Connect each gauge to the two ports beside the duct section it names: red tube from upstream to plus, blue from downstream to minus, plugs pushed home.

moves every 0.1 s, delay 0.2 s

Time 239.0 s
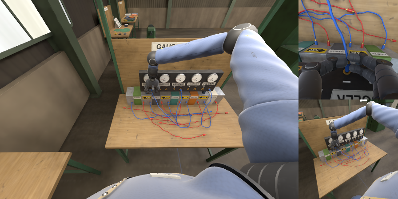C547 R507659422499598517400499497000t500487660i515507659m485513661e601532373

R500499509
R500498510
hold
R499498506
hold
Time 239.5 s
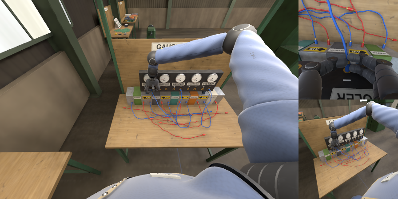C547 R507659424499598517400499497000t500487660i515507659m485513661e601532374

hold
R499498504
R499498502m500480489
R499499500t500515489i500493495m500486492
R499499498t500501495i500505499m500499497
Rt500491499i500514501m500507499
R499498498499500499500t500489500i500515502m500509500
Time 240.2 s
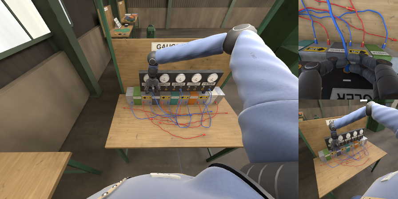C547 R507659423499598518400499497001t500487660i515507659m485513661e601532373

Rt500489501i500514502m500510501
R499497498t500495501i500505501m500505501
R500496498t500499500m500501500
R500495498t500501500i500498500e502496499
R499492497
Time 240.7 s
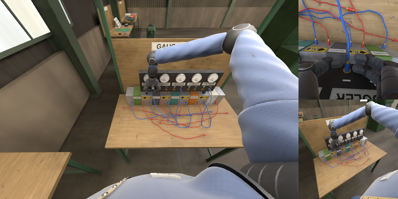C547 R507659422500599517400500497025t500476659i515523660m485522660e601532373

R498487495
R499483490500499500500
R499480484
R500478475500497500500
R499479466500495500500
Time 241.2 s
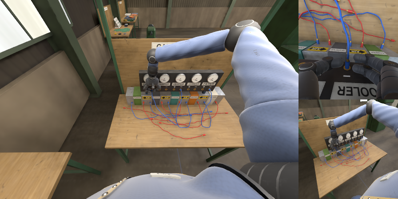C547 R507653420499599517400500496023t500476659i515522660m485522660e603527371

R498483460499492500500e510489494
R496488457499488499500e511489494
R494496456499482499500e509498496
R493502456499478499500e509502497
R492506456498475500500e509504497
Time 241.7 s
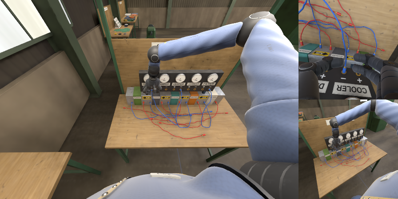C547 R506645401497598517402500481023t500476659i515521660m485522660e608521369

R492508456498474500500e507505498
R493510457498474499500
R493511458499474499500
R495517463499475499500
R499524468499476499500e505516501
